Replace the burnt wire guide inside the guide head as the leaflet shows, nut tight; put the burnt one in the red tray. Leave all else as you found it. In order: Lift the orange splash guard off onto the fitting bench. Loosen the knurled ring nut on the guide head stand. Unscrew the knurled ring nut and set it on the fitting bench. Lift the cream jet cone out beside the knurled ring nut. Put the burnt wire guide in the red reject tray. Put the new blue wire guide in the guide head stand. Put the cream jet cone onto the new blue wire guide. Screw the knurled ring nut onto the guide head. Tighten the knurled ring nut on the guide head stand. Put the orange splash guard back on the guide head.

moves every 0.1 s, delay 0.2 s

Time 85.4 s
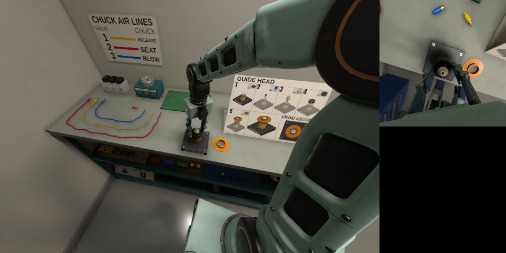C550 R508617345500600500595500530053e538503275

R501502500501558501500
R501502500501557501500
R501502501500558501500
R501501501500559501500
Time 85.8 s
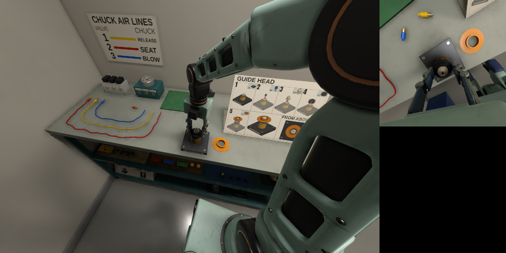C550 R508617345500600500584500446053e536503274

R501501501500559501500
R501501501501558500500
R501502501501559500500
R501502501500558500500
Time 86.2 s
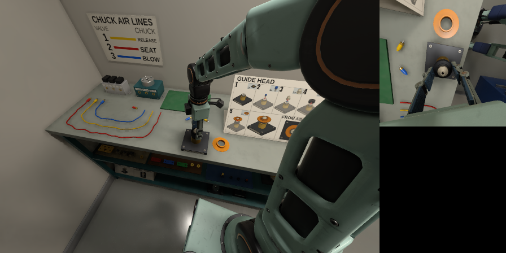C550 R508618345500600500513500401053e534503274

R501502501501558500500
R501502501501555500500
R501501501500539500500
R501501501500522500500
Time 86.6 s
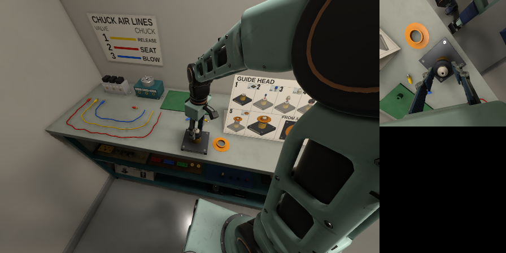C550 R508618345500600500426500433053e532503273

R501501501500514500500
R501502501500513500500
R501502501500513500500e491501498
R501502501500512500500e481501495
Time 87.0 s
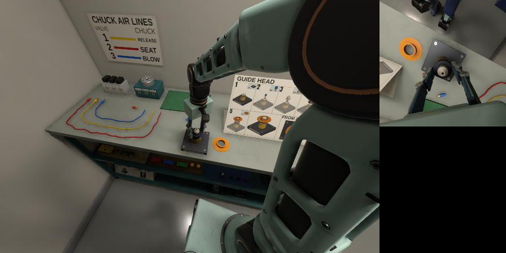C550 R508618345500600500412500453053e531503273

R501502501500512500500e475502494
R501502501500512500500e472504494
R501502501500512500500e471505494
R501502501500510500500e477505495
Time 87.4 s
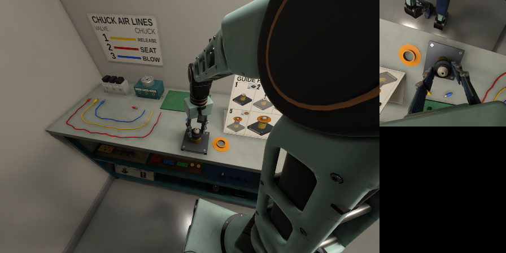C550 R508618345500600500404500472053e522503270

hold
hold
hold
R500500500
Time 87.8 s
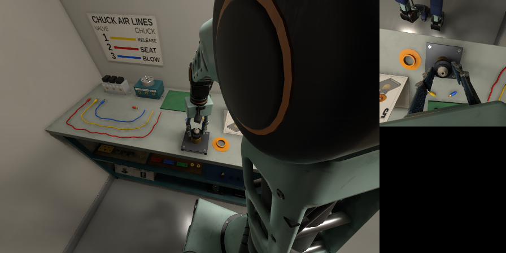C550 R508618345500600500402500480053e516504269

hold
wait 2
R500500501500500500513
hold
hold
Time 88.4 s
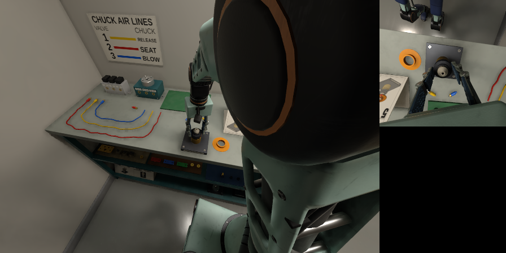C550 R508617345500600500402500481053e516504269

hold
R500501500500491500500
R501501500500469500500
R501501500500450500500
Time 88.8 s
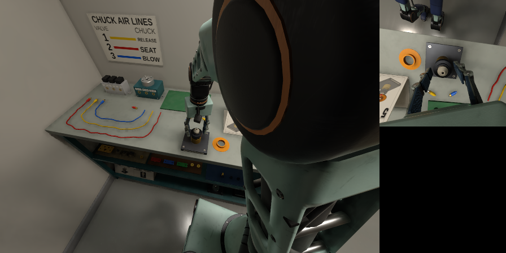C550 R508618345500600500402500479066e516504269

R500501500501443500500
R500500500501442500500
R500499500500442499500
R500500500500442499500
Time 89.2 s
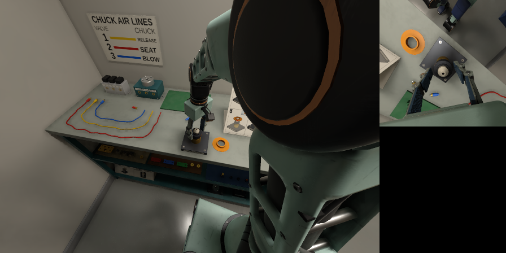C550 R508618345500600500433500426066e520504270

R499500500500442500500
R500500500500443500500
R500500500500443500500
R500500500500443500500
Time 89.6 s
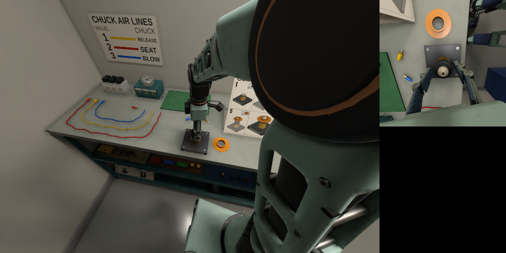C550 R508618345500600500514500401066e523503271

R500499500500443500500
R500500500500442499500
R500500500500442499500
R500500500500443500500e502500500
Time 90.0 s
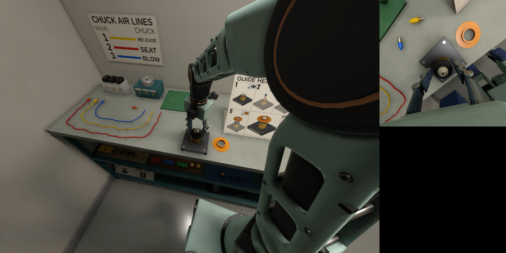C550 R508618345500600500590500456066e527503272

R500500500500443500500
R500500499500442500500
R501499500500443499500
R500499500500443499500
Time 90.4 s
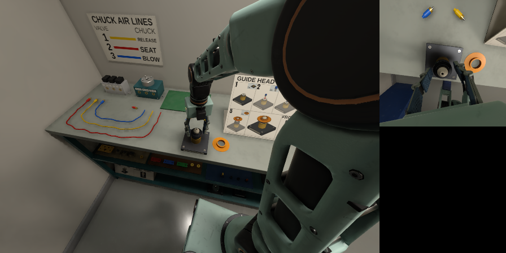C550 R508618345500600500595500531066e528503272

R499500500500443500500
R500500500500443500500
R500500500500442499500
R500500500500442499500
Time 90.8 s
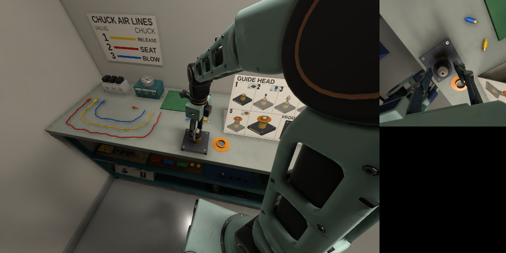C550 R508618345500600500528500596066e530503272

R500500500500442500500
R500500500500442500500
R500500499500443500500
R500500499500443500500
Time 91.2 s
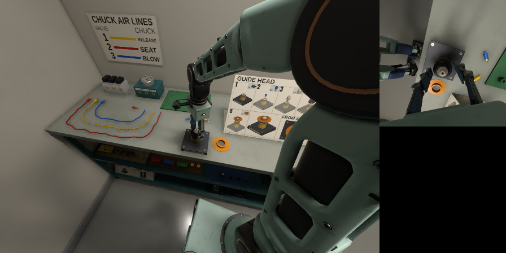C550 R508617345500600500453500588066e532503273

R500499500500442499500e501500500
R500499500500449499500
R499500500500467500500
R500500500500482500500
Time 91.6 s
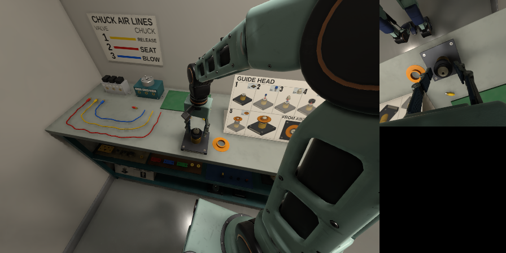C550 R508617345500600500401500512066e533503273

R500500500500488500500
R500500500500489500500
R500501500500489500500e509500504
R500501500500488500500e518501508
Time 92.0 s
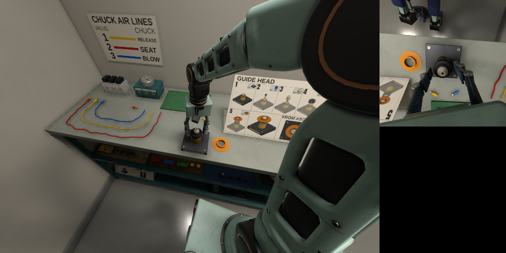C550 R508617345500600500402500483066e534502274

R501501500500488500500e524503510
R501500500500488500500e526504511
R500500500500489500473e526505511
R499499500500492500500
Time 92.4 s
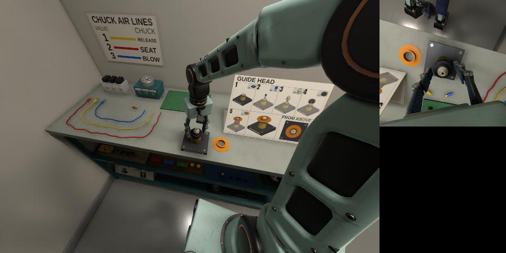C550 R508618345500600500406500467066e541503276

Re508502503
hold
hold
hold
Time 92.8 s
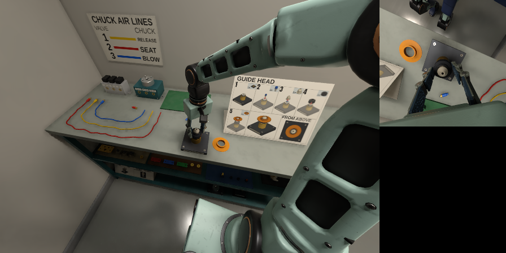C550 R508617345501600500410501456053e548505279

hold
hold
R500500500500524501500
R500500500500549501500
R500500500500557501500
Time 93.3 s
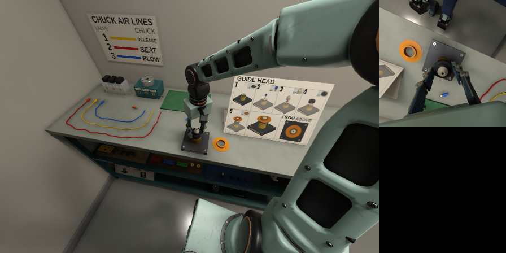C550 R508617345500600500405500469053e548504279

R500500500500557501500
R500500501500557501500
R501500501501557501500
R501500501501558501500
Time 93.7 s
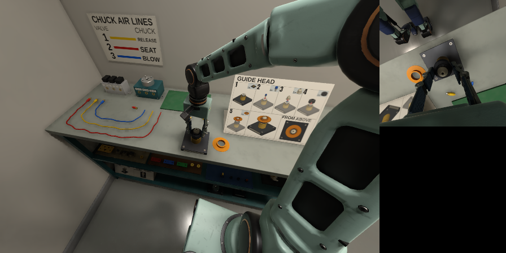C550 R508617345501600499415501552053e544504278

R501500500501557501500
R501500500501558500500
R501500500501558500500
R501500500501557500500
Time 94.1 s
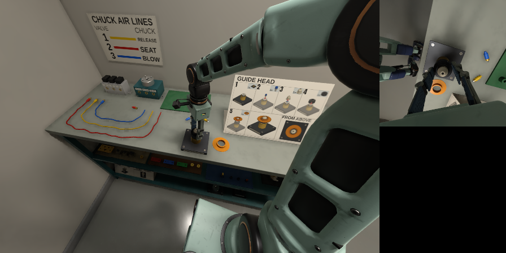C550 R508618345500600499486501599053e541503277

R501500500501557500500
R501500500501558500500
R501500500501557500500
R501500500500558499500
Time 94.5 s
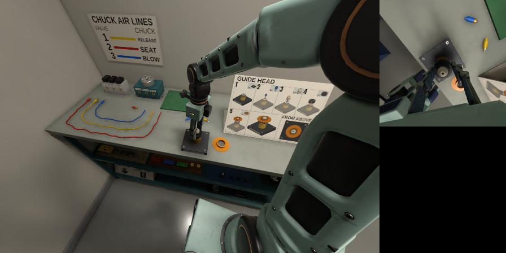C550 R508618345499600500558501581053e539503276

R501500500500558499500
R501500500500558500500
R501500500500558500500
R501500500500557500500
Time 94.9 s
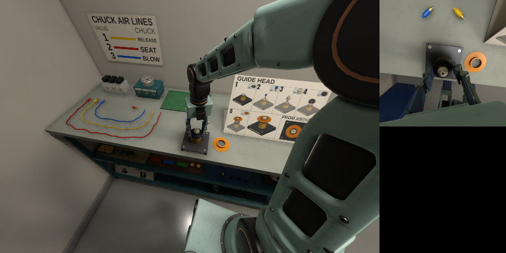C550 R508618345500600500600500496053e536503275

R501499500500557500500
R501499500500557500500
R501499501500557500500
R501499501500558500500
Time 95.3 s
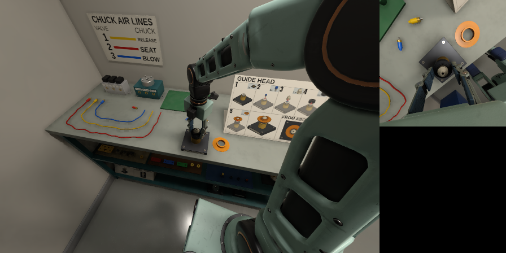C550 R508618345500600500570500429053e535503274

R501499501500558500500
R501500501500558500500
R501500501500558500500
R501500501501558500500
